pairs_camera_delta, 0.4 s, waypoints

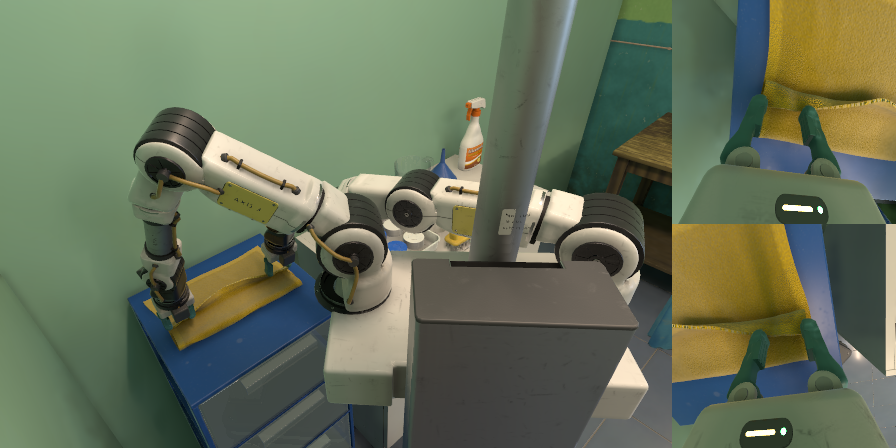R -143 103 1061, -13 63 76, 80 -39 46, 36. L -347 206 946, -13 63 76, 79 -40 46, 36. Camera 748, -6 -81 -59

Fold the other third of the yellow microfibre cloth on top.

R: position x=+103 y=-89 z=-12 rotation rx=-1.7 ry=+4.2 rz=+2.0 | L: position x=-84 y=-54 z=+72 rotation rx=-4.3 ry=+5.0 rz=-0.2
